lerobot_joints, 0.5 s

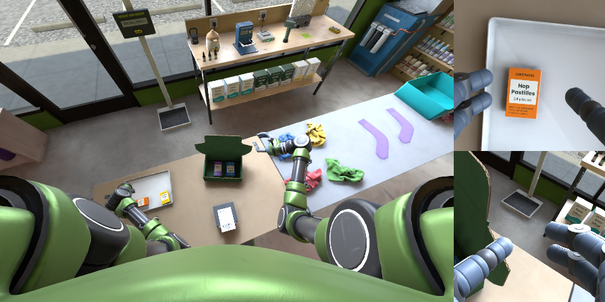R joints 18 6 92 59 -106 -3, 583 -172 1084, 68 62 -39, 73 -58 35, 29, tips 0 -24 145, 12 22 146, -12 23 146. L joints 56 -13 99 20 -47 126, 296 546 909, -8 27 -96, 96 29 0, 65, tips 0 41 146, 12 -40 147, -12 -41 147. Torso joints 817. Base. Head 0 60. Camera 99 0 1805, 50 0 -87, 0 -100 0
{"right_j1.pos": 18.0, "right_j2.pos": 6.0, "right_j3.pos": 91.5, "right_j4.pos": 59.1, "right_j5.pos": -106.1, "right_j6.pos": -2.6, "right_grip.pos": 23, "right_thumb_x.pos": 0.0, "right_thumb_y.pos": -23.8, "right_thumb_z.pos": 145.2, "right_index_x.pos": 11.5, "right_index_y.pos": 22.3, "right_index_z.pos": 146.3, "right_middle_x.pos": -11.5, "right_middle_y.pos": 22.6, "right_middle_z.pos": 146.4, "left_j1.pos": 56.2, "left_j2.pos": -12.5, "left_j3.pos": 98.5, "left_j4.pos": 19.8, "left_j5.pos": -46.8, "left_j6.pos": 126.0, "left_grip.pos": 52, "left_thumb_x.pos": 0.0, "left_thumb_y.pos": 41.5, "left_thumb_z.pos": 145.5, "left_index_x.pos": 11.5, "left_index_y.pos": -40.3, "left_index_z.pos": 146.9, "left_middle_x.pos": -11.5, "left_middle_y.pos": -41.3, "left_middle_z.pos": 147.1, "t1.pos": 816.8, "forward.pos": 0.0, "left.pos": 0.0, "turn_left.pos": 0.0, "pan.pos": 0.1, "tilt.pos": 60.2}

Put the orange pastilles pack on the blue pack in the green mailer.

{"right_j1.pos": 18.0, "right_j2.pos": 6.0, "right_j3.pos": 91.5, "right_j4.pos": 59.1, "right_j5.pos": -106.1, "right_j6.pos": -2.6, "right_grip.pos": 23, "right_thumb_x.pos": 0.0, "right_thumb_y.pos": -24.1, "right_thumb_z.pos": 145.1, "right_index_x.pos": 11.5, "right_index_y.pos": 22.4, "right_index_z.pos": 146.3, "right_middle_x.pos": -11.5, "right_middle_y.pos": 22.7, "right_middle_z.pos": 146.4, "left_j1.pos": 53.7, "left_j2.pos": -11.8, "left_j3.pos": 88.3, "left_j4.pos": 21.8, "left_j5.pos": -37.6, "left_j6.pos": 124.0, "left_grip.pos": 52, "left_thumb_x.pos": 0.0, "left_thumb_y.pos": 42.3, "left_thumb_z.pos": 145.5, "left_index_x.pos": 11.5, "left_index_y.pos": -40.8, "left_index_z.pos": 147.1, "left_middle_x.pos": -11.5, "left_middle_y.pos": -41.3, "left_middle_z.pos": 147.0, "t1.pos": 816.7, "forward.pos": 0.0, "left.pos": 0.0, "turn_left.pos": 0.0, "pan.pos": 0.1, "tilt.pos": 60.2}
